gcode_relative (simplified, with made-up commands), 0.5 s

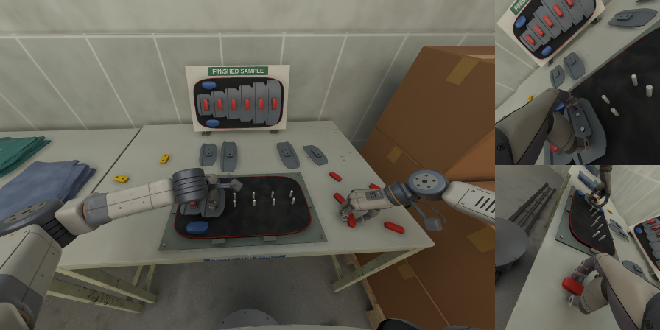R 386 -382 15, 0 0 -100, 33 95 0, 27, tips 15 24 124, 24 67 126, 6 66 126, -10 40 66, -22 39 60. L 478 89 51, 0 0 -100, -100 2 0, 58, tips 15 -9 124, 24 -82 126, 7 -82 125, -10 -42 56, -22 -42 51. Base. Head -4 44. Camera 131 -5 539, 72 -5 -69, -7 -100 0

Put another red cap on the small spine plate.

T1 G91 G1 X-0.2 Y-0.1 Z5.1 A0.0 B0.0 C0.0 S6.4
T1 M100 (thumb) 0.3 5.3 -1.0
T1 M100 (index) 0.3 -4.9 -0.8
T1 M100 (middle) 0.1 -4.9 -1.0
T1 M100 (little) 0.4 0.0 -1.0
T2 G91 G1 X27.3 Y71.6 Z31.8 A-0.1 B-0.2 C12.8 S72.2
T2 M100 (thumb) -0.1 5.1 0.0
T2 M100 (index) 0.1 -8.2 0.0
T2 M100 (middle) 0.1 -8.2 0.1
T2 M100 (ring) 0.2 1.7 6.1
T2 M100 (little) 0.3 2.3 5.0
